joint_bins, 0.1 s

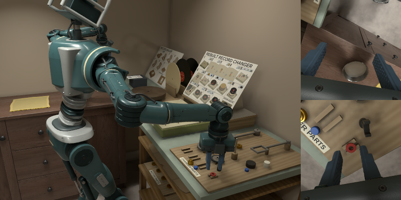R joints 114 111 -119 91 -98 83 -69, 244 -633 56, 0 0 -100, 78 -62 0, 31. L joints 146 81 -125 129 -71 101 -43, 308 330 252, 0 0 -100, -100 1 0, 80. Torso joints 444. Base. Camera -397 -1093 583, 57 75 -35, 80 -60 1

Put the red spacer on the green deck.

128 128 128 128 128 128 128 71 128 128 128 128 128 128 128 185 128 128 128 128
